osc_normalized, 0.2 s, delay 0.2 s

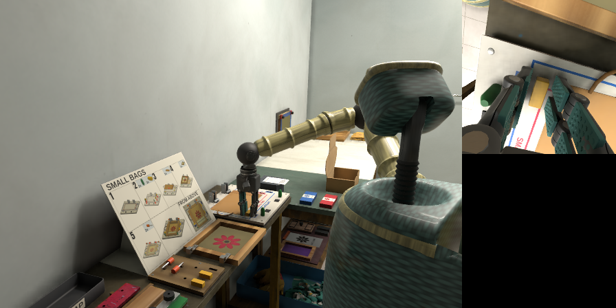R 674 -211 21, -1 -1 -100, 95 31 -1, 28. Camera -181 784 595, 67 -70 -25, -72 -69 -1

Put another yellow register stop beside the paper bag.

[-0.038, 0.097, 0.185, 0.003, 0.000, -0.095, 0.50]
